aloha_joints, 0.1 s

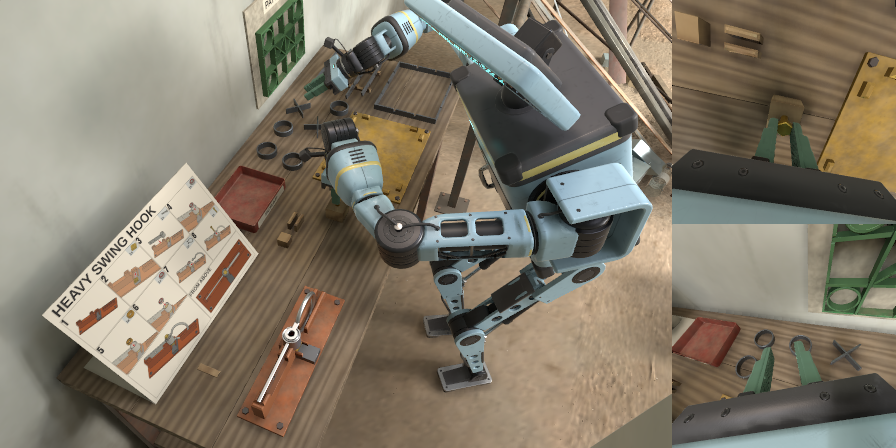R joints 97 93 -74 130 -139 49 62, 514 -440 168, 81 -7 -58, -8 -100 0, 30. L joints 106 -5 -80 77 -105 98 50, 474 -100 73, 0 1 -100, -50 -86 -1, 18. Torso joints 383. Base. Camera 604 755 1001, -9 -63 -77, -99 14 1
[1.858, -0.085, -1.402, 1.342, -1.827, 1.707, 0.864, 0.16, 1.689, 1.623, -1.288, 2.261, -2.422, 0.852, 1.074, 0.27, 0.383, 0.000, 0.000, 0.000]

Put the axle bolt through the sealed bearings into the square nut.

[1.865, -0.086, -1.396, 1.345, -1.821, 1.714, 0.866, 0.00, 1.689, 1.623, -1.288, 2.262, -2.422, 0.851, 1.074, 0.27, 0.383, 0.000, 0.000, 0.000]
